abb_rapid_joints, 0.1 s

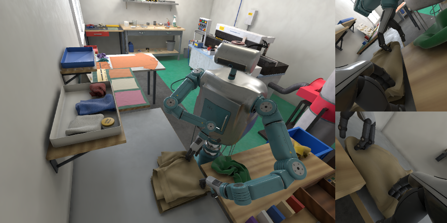R joints 74 -1 -110 111 21 -103 116, 363 61 50, 15 0 -99, 99 0 15, 58, tips 15 10 125, 21 84 125, 5 84 125. L joints 45 52 -46 87 103 -72 -75, 455 255 51, 0 -11 -99, 0 99 -11, 44, tips 15 -17 124, 21 -76 125, 4 -76 125. Torso joints 307. Base. Camera 937 400 860, -55 -58 -59, -76 65 7
T_ROB_R: MoveAbsJ [74.3,-1.1,-109.6,111.2,21.0,-103.5,116.3], vmax, fine, tool0;
T_ROB_R: g_MoveTo 58.4;
T_ROB_R: Set_thumb [15.1,10.4,124.5];
T_ROB_R: Set_index [21.1,83.7,124.9];
T_ROB_R: Set_middle [4.7,83.9,124.9];
T_ROB_L: MoveAbsJ [45.2,52.1,-45.8,86.6,102.5,-72.4,-74.6], vmax, fine, tool0;
T_ROB_L: g_MoveTo 43.8;
T_ROB_L: Set_thumb [15.0,-17.3,124.4];
T_ROB_L: Set_index [21.3,-76.0,125.4];
T_ROB_L: Set_middle [4.2,-76.3,125.4];
Set_torso [307.3];
Set_base [0.0,0.0,0.0];

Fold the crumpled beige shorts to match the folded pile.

T_ROB_R: MoveAbsJ [74.2,-0.8,-109.0,110.7,22.1,-103.1,115.8], vmax, fine, tool0;
T_ROB_R: g_MoveTo 48.3;
T_ROB_R: Set_thumb [15.1,14.8,124.5];
T_ROB_R: Set_index [21.1,77.7,125.0];
T_ROB_R: Set_middle [4.1,79.5,125.0];
T_ROB_L: MoveAbsJ [45.5,51.8,-46.2,86.7,101.9,-72.4,-73.9], vmax, fine, tool0;
T_ROB_L: g_MoveTo 33.9;
T_ROB_L: Set_thumb [15.0,-21.7,124.4];
T_ROB_L: Set_index [21.3,-71.6,125.4];
T_ROB_L: Set_middle [4.2,-71.1,125.3];
